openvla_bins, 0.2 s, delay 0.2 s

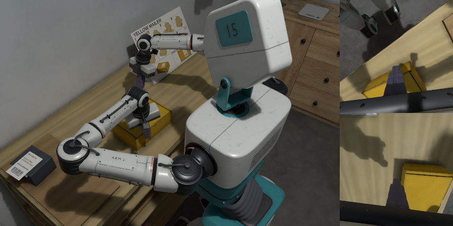R -147 -98 1401, -15 80 58, 71 50 -50, 0. L -97 91 1207, 5 57 82, -90 39 -21, 0. Base. Camera 1025, 0 -71 -70

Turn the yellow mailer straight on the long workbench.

131 141 138 128 127 127 0 123 138 141 126 128 126 0 128 128 128
